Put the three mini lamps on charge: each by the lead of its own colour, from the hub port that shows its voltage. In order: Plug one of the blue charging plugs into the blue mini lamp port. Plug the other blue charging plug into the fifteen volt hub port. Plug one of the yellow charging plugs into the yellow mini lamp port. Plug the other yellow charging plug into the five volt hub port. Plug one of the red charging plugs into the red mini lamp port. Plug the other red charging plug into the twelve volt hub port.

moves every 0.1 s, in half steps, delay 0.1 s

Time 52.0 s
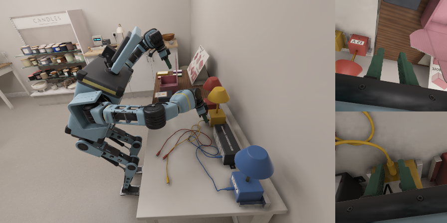C535 R543667451538592500499500600026e471610395 L492602526535594500498500600026e443572593

hold
hold
hold
hold
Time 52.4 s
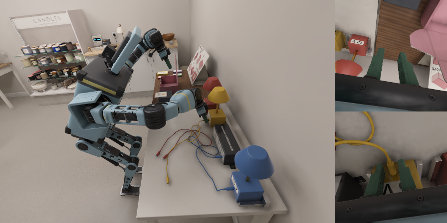C535 R543667451538592500499500600026e471610395 L492602526535594500498500600026e443572593

hold
hold
hold
hold
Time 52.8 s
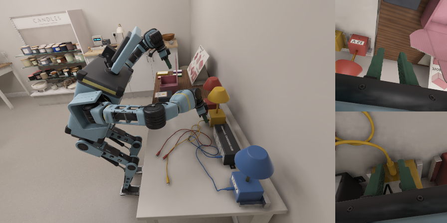C535 R543667451538592500499500600026e471610395 L492602526535594500498500600026e443572593

hold
hold
hold
hold
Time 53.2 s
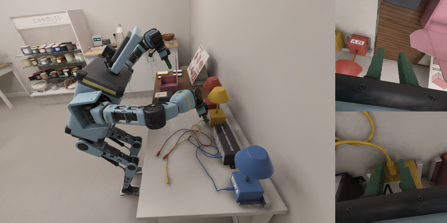C535 R543667451538592500499500600026e471610395 L492602526535594500498500600026e443572593

hold
hold
hold
hold
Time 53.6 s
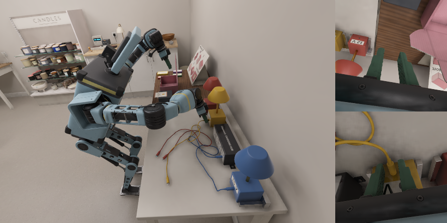C535 R543667451538592500499500600026e471610395 L492602526535594500498500600026e443572593

hold
hold
hold
hold
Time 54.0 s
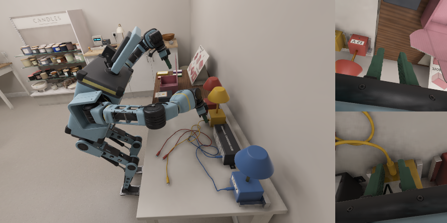C535 R543667451538592500499500600026e471610395 L492602526535594500498500600026e443572593

hold
hold
hold
hold
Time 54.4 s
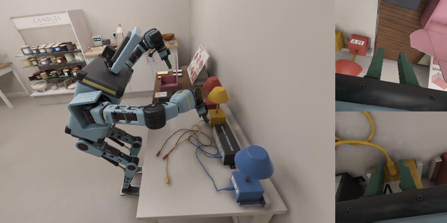C535 R543667451538592500499500600026e471610395 L492602526535594500498500600026e443572593

hold
hold
hold
hold
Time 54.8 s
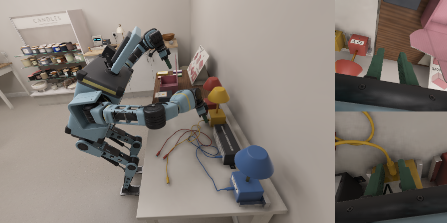C535 R543667451538592500499500600026e471610395 L492602526535594500498500600026e443572593

hold
R485484495500502500500
R469466485499506502500
R454454463500516500500
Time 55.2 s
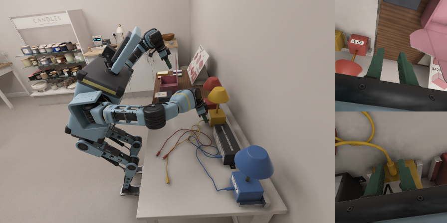C535 R540664450538593499501500600026e470608392 L492602526535594500498500600026e443572593

R441452443502526501500
R438460426501532503500
R437468417499532502500
R440478412499532502500
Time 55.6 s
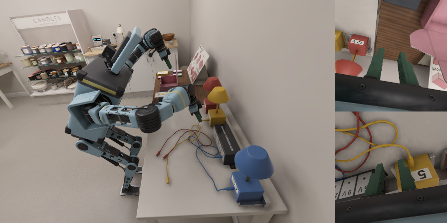C535 R527655436537593492522500598026e463603377 L492602526535594500498500600026e443572593

R442484408499532502500
R445488405499534502500
R445490405499534502500e448494438
R445494405499534502500e441494437
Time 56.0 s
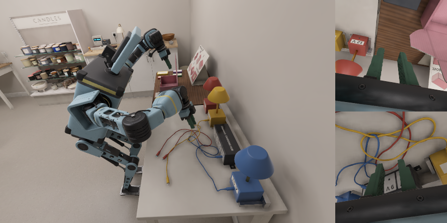C535 R516653418534593484542500591026e453602363 L492602526535594500498500600026e443572593

R445496405499532502500
R446500404501532503500
R449502403500532500500
R449506403500532500500
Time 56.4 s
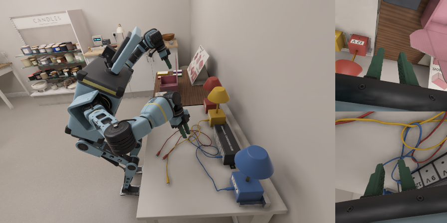C535 R504652398528593478563500578026e438603350 L492602526535594500498500600026e443572593

R450508405499532502500
R450510405499532502500
R449512407499532502500
R450516405500532500500
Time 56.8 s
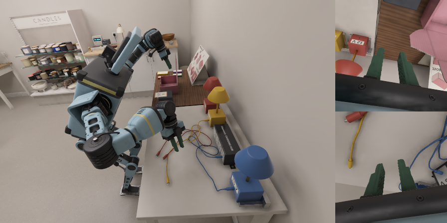C535 R493654378522593472579500561026e423607341 L492602526535594500498500600026e443572593

R451522408500532500500
R454526414499530502500
R460528426499526502500
R471526449500520500500
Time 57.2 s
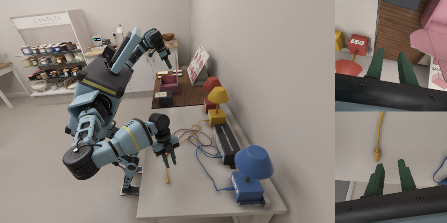C535 R483659359515594468591500542026e409611336 L492602526535594500498500600026e443572593

R481522469500514500500
R492512485
hold
hold
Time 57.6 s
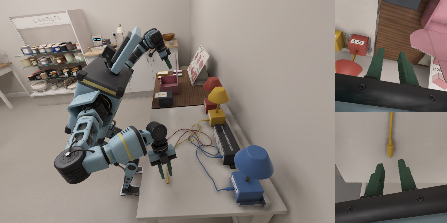C535 R479663353512594467594500534026e405612336 L492602526535594500498500600026e443572593

R500500500
R500502500
R501508503500506500500
R502514505500514500500
R503522508500524500500
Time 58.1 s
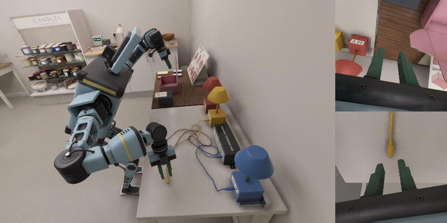C535 R480665354510594467596500529026e407612336 L492602526535594500498500600026e443572593

R501528507500528500500
R499532506500524500500e521496503
R498530504500516500500e514496502
R501522503498508499500
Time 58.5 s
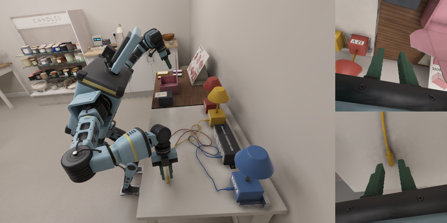C535 R480670355504594465599500513026e411612337 L492602526535593501498500600026e443572593

R500516500
R500510500
R500506500
hold
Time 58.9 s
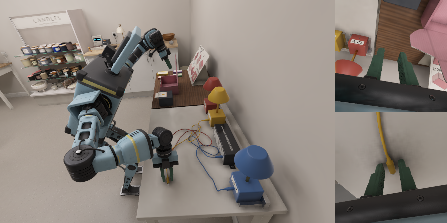C535 R480673355504594465599500511026e412612337 L492602526535594500498500600026e443572593

hold
R500500500502500501474
hold
hold
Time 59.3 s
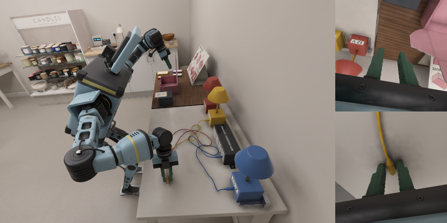C535 R480673355504594465599500511012e412612337 L492602526535594500498500600026e443572593

hold
hold
hold
hold
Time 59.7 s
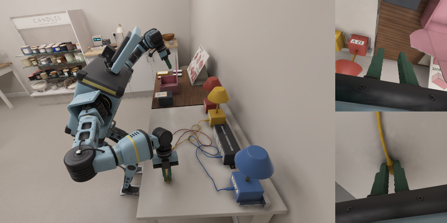C535 R480673355504594465599500511011e412612337 L492602526535594500498500600026e443572593

hold
hold
hold
R503480504500494500500
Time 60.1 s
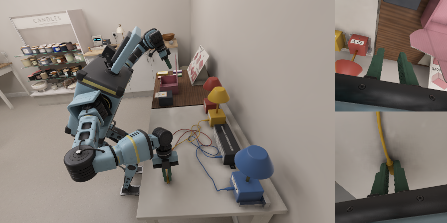C535 R480673355504594465599501512011e412612337 L492602526535594500498500600026e443572593

R507458508500488500500
R520440523500476500500
R533432538500466500500
R548440554498462499500
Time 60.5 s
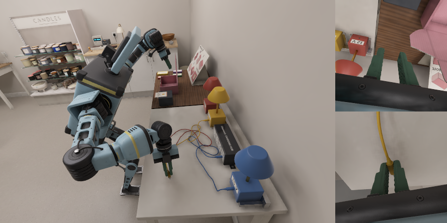C535 R484662360510594466596500528011e414610338 L492602526535594500498500600026e443572593

R554456563500462500500
R560468569500462500500e557476525
R561476571500460500500e561472529
R563484572500460500500
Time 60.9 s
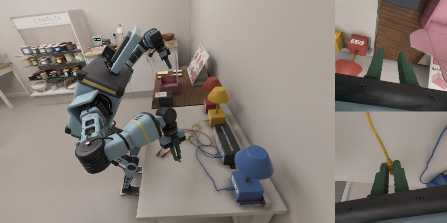C535 R496654374519593470584501554011e426605343 L492602526535594501498500600026e443572593

R563490572501462498500
R563496572501462498500
R563498572501460498500
R565500573500460500500
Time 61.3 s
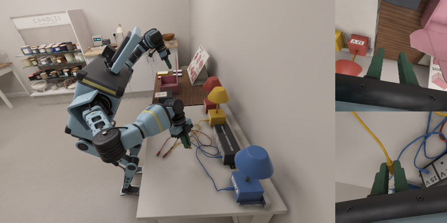C535 R510653389527593476565500576011e439603350 L492602526535594501498500600026e443572593

R566502571500462500500
R567506569501462498500
R563508568501462498500
R559506561501464498500
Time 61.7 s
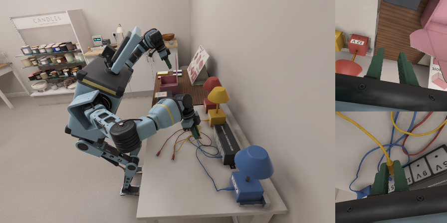C535 R524653404533593485541500591011e450603360 L492602526535594501498500600026e443572593

R554508554501468498500e538498540
R543508540501476498500
R529504527501484498500
R514502513500492500500
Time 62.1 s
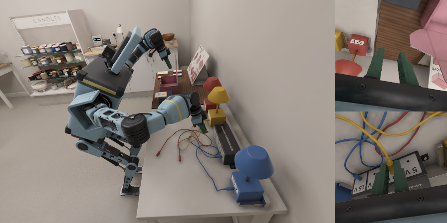C535 R534655413536593492523500597011e457603367 L492602526535594500498500600026e443572593

hold
hold
hold
hold
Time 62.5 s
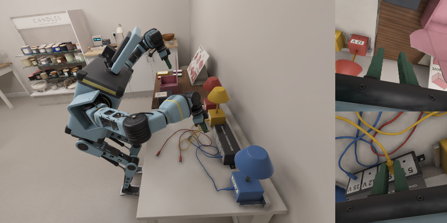C535 R534655413536593492522500598011e457604368 L492602526535594500498500600026e443572593

R501510503500494500500
R504522506500486500500
R506536510500480500500
R509546513500476500500
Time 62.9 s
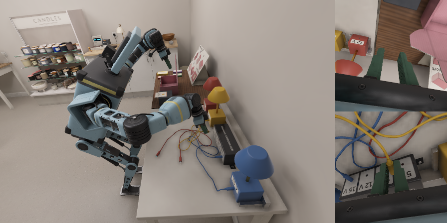C535 R535659415537593495513500599011e457606367 L492602526535594500498500600026e443572593

R514544513500476500500
R518538513500480500500
R518524509
R515512505
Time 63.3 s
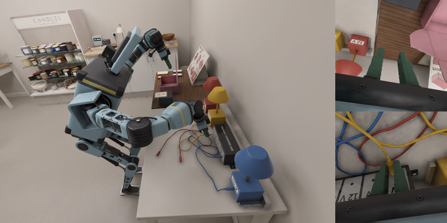C535 R539667417537593500499500600011e459610369 L492602526535594500498500600026e443572593

R510504502
hold
R501500498
hold
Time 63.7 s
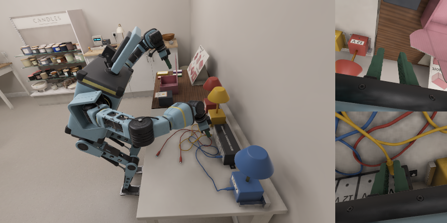C535 R540668417537593500499500600011e460610370 L492602526535594500498500600026e443572593

hold
hold
R502500501500498500500
R506500501
R508500502
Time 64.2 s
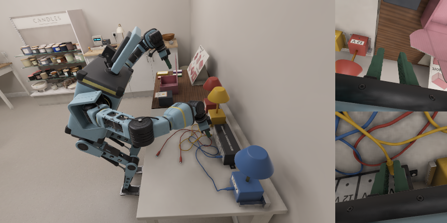C535 R541667417537593500499500600011e460610371 L492602526535594500498500600026e443572593

R508500502
R509500500
R511502501
R513502502
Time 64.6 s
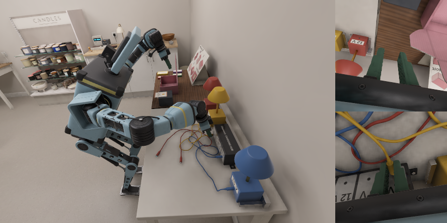C535 R542667417537593500499500600011e461610372 L492602526535593500498500600026e443572593

R513502500
R515502501
R518502500
R520502500
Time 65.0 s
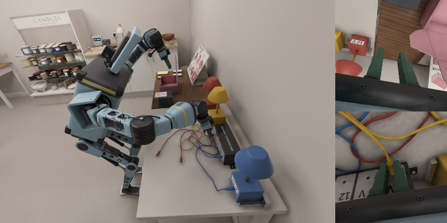C535 R543667417536593500499500600011e462611373 L492602526536593500498500600026e443572593

R518502500
R515502501
hold
hold
R509502500
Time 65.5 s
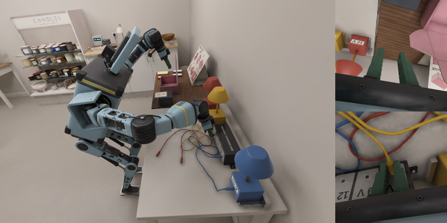C535 R544667417535594500499500600011e462611374 L491602526536593500498500600026e443572593

R502502501
R497502501
R496502500501500498500
hold
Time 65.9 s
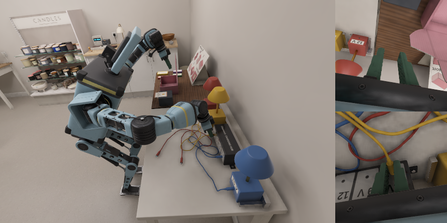C535 R544667417537593500499500600011e461611373 L492602526535594500498500600026e443572593

hold
R500500500500500500500
hold
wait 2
R498500499500500500515
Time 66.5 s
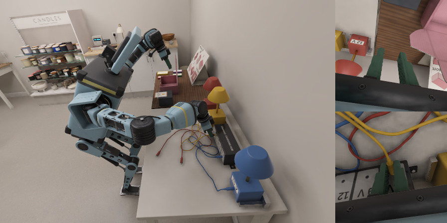C535 R544667417538593500499500600011e461611373 L492602526535594500498500600026e443572593

hold
hold
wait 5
R502500501
hold
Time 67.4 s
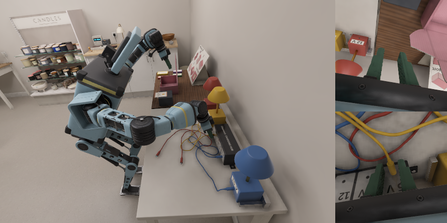C535 R543667417538593500499500600026e461611372 L492602526535594500498500600026e443572593

hold
hold
R487488500499506502500
R474476499499512502500
R469468494500522500500
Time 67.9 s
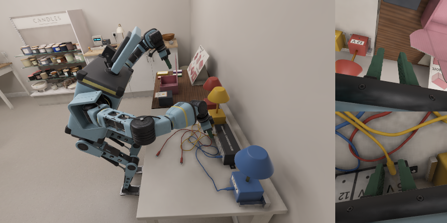C535 R542666417537593499502500600026e460609371 L492602526535594500498500600026e443572593

R467466491500534500500
R461468488500538500500
R459472487500538500500
R459478485500540500500
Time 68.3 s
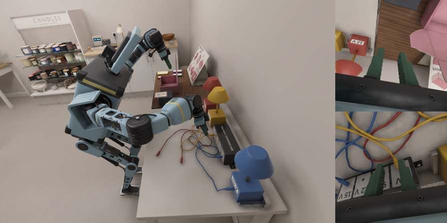C535 R534659415536593491525500597026e458606368 L492602526535594500498500600026e443572593

R458480482500540500500
R456482481500538500500
R456484481499538502500
R457488479499540502500
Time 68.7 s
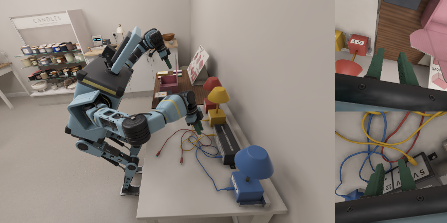C535 R524655412532593481552500585026e455603365 L492602526535594500498500600026e443572593

R457490479500538500500e489488490
R455492479502538501500
R453494478501540503500
R455494479500540500500
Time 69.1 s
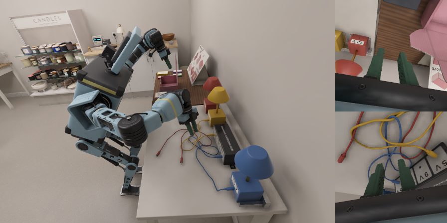C535 R515653407524593473575500566026e453602363 L492602526535594500498500600026e443572593

R455496479500538500500
R456498477500538500500
R456500477499538502500
R456502477499540502500
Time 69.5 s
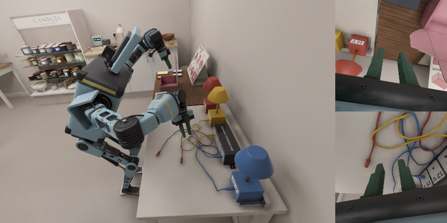C535 R505652402516593467591499542026e450602359 L492602526535594500498500600026e443572593

R456504477500540500500
R454506476500538500500e480500482
R454508476502538501500e481498484
R456508477502538501500
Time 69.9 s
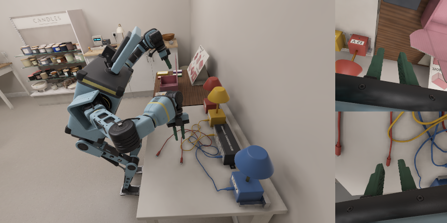C535 R495653397505593465599500514026e445602355 L492602526535594500498500600026e443572593

R458510476500538500500e479500483
R458512476500538500500e475492482
R457514478500538500500e475496482
R459518478500538500500e477506483
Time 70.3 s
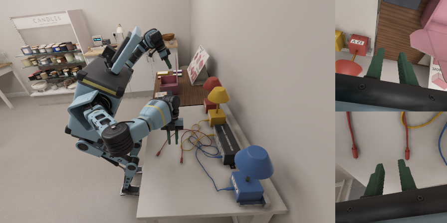C535 R486656392495594465599499486026e440602351 L492602526535594500498500600026e443572593

R459524478499538502500
R465524481499536502500
R470524484500532500500
R478520490500524500500
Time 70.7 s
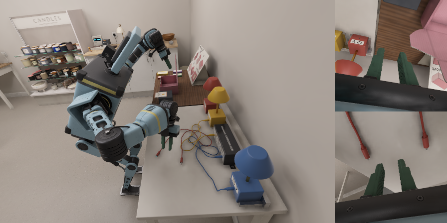C535 R478660388485594468591500459026e436605348 L492602526535594500498500600026e443572593

R487516494500516500500
R495508497500508500500
hold
R500500500
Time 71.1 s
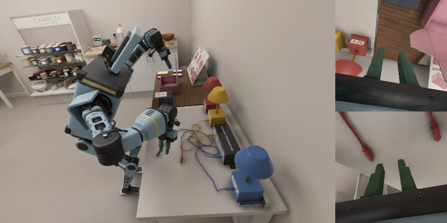C535 R475663387482594469587500450026e434606347 L492602526535594500498500600026e443572593

hold
R500498500
R493488506
R484478515500498500500
R470486526500496500500
R460500534500494500500
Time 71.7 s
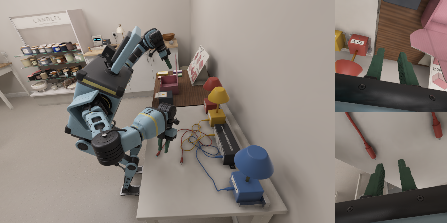C535 R473660389483594469587500451026e434605347 L492602526535594500498500600026e443572593

R466512526
R479516517502498501500
R490512506
R496506503
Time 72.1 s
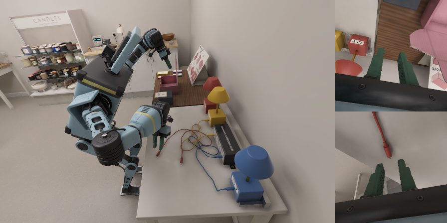C535 R467663394483594469588500453026e434606347 L492602526535594500498500600026e443572593

hold
hold
R502506501
R502514501
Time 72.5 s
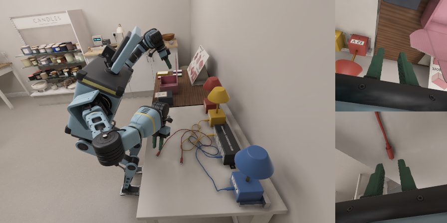C535 R466663394483594469588500453026e435606347 L492602526535594500498500600026e443572593

R500524500500498500500e504500500
R500532500
R500530500
R500528500
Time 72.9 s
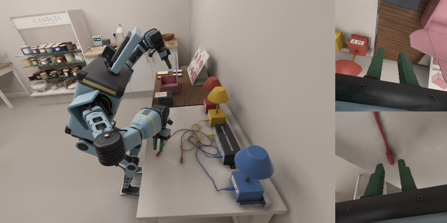C535 R467669394483594469589500454026e435607347 L492602526535594500498500600026e443572593

R500522500
R500514500
R500508500
R500506500
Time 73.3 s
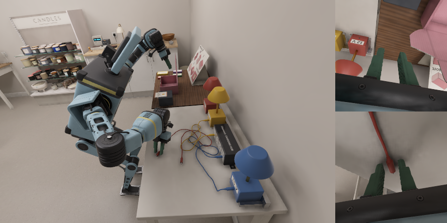C535 R467673394484594469589500454026e436609347 L492602526535594500498500600026e443572593

R500504500
hold
R500500500498500499474
hold
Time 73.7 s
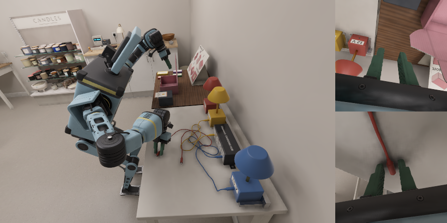C535 R467673394484594469589500454025e436609348 L492602526535594500498500600026e443572593

hold
hold
hold
hold
R503482504502496501500
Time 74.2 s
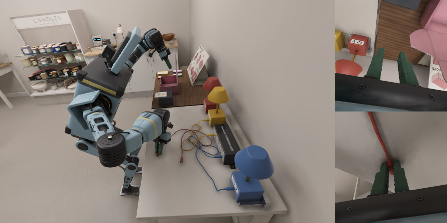C535 R467673394484594469589500454011e436609348 L492602526535594500498500600026e443572593

R506462510502490501500
R516448523500478500500
R526444539498468499500
R535450552499464502500
